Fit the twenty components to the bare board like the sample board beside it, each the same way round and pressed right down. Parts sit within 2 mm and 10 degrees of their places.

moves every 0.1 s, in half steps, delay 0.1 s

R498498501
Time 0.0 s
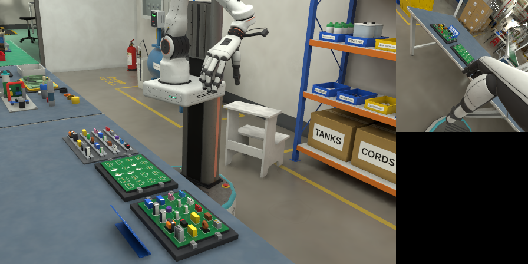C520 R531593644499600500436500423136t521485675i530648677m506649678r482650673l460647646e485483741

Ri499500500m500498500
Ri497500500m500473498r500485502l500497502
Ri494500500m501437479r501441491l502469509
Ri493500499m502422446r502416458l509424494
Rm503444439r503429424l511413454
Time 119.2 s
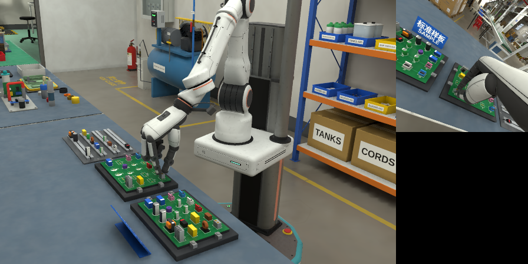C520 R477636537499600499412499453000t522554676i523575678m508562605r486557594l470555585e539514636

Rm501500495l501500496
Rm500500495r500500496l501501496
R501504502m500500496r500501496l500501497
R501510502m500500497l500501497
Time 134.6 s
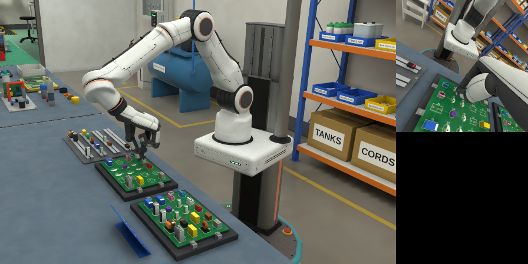C520 R459636564502600504589496545000t521555677i524568677m509562599r486558588l470557580e501532605

R501506502
R501510502t501510497i500497499
R500514500
R502518499500500500500
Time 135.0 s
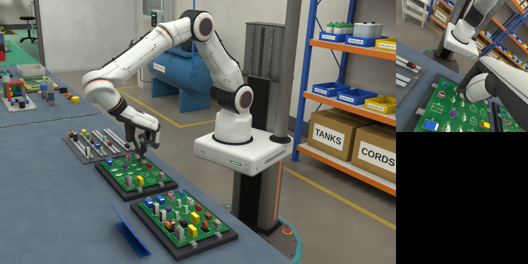C520 R458636564502600504589496545000t521555677i525567676m509562599r486558588l469556579e500532605

R502522499
R501526497
hold
hold
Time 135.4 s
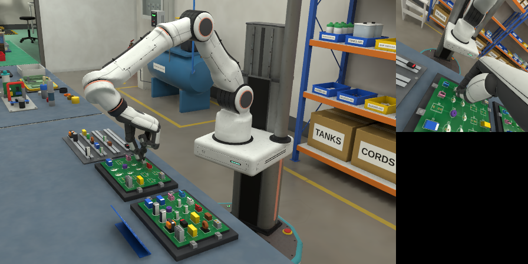C520 R458637564502600505590496544000t520553678i525567676m509562599r486558588l469556579e500532604

R501530497
R500532496
R498536497
R497540495t503513497m500500501
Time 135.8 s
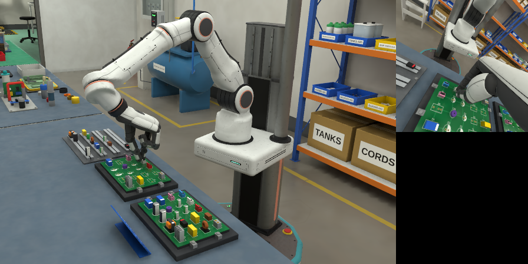C520 R459637564502600505590496544000t519552678i525567676m509562599r486558588l469556579e500532604

Rt503514496i501496498
Rt502507499i499505502r500500501l501500501
Rt503517496i501494498
Rt502507499i498506502l501500500
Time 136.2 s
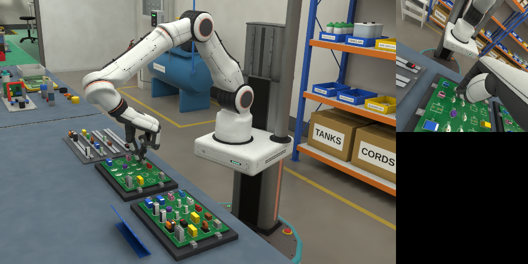C520 R459637564502600505590496544000t519553678i525567677m509562600r486558589l470556580e500533604

R498536497i498507502m500500501r500500501l500500501
R498518501t502498499i498512502m500500502r500500502
R499502503t502487499i497522502m500500504r500500503l500500502
R502498503t501479499i497523501m500500505r500500503l500500502
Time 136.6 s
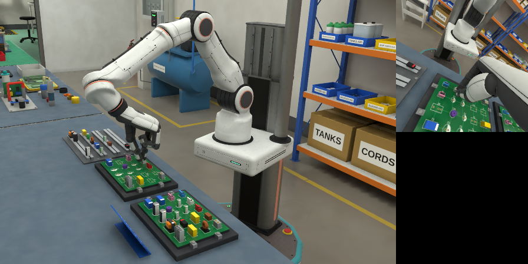C520 R459637564502600505589496545000t521552677i523576679m509562602r486558591l470556581e501532605

R502496503i498525499r500500503l500500503
Ri499516499r500499502
R501496502i499508500l501499502
R501494502
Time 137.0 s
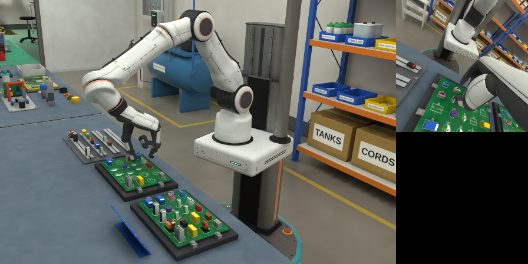C520 R459636564502600504589496545026t521534677i522600678m509562605r486557594l469556584e501532605

R498490505
R493484516
R487480530
R475486553500498500500
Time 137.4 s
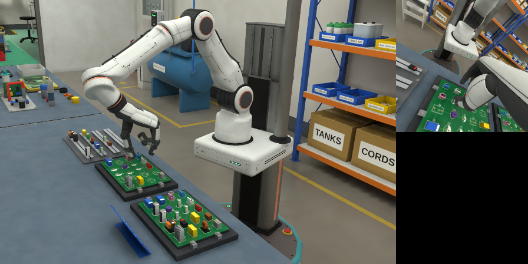C520 R457633567502600504589496545026t521533677i521600678m509562605r486557594l470555585e501530607

R464496574500498500500
R456500592500498500500
R452500598500498500500
R451500597500498500500
